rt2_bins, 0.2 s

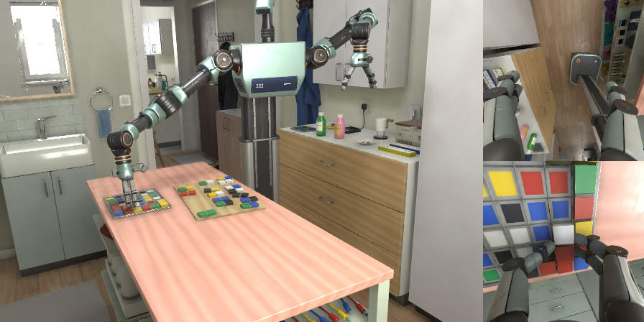R 410 -707 35, 20 3 -98, 97 15 20, 28, tips 0 -22 146, 12 24 147, -12 24 147. L 314 325 392, 0 0 -100, 0 -100 0, 126, tips 0 75 145, 12 -74 147, -12 -74 147. Base. Camera 1909 -719 564, -92 28 -26, 30 95 -4

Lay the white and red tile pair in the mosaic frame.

0 128 130 136 128 128 128 182 128 125 128 128 131 128 128 131 128 128 128 128 128 128 128 0 128 128 128 128 128 128 128 128 128 128 128 128
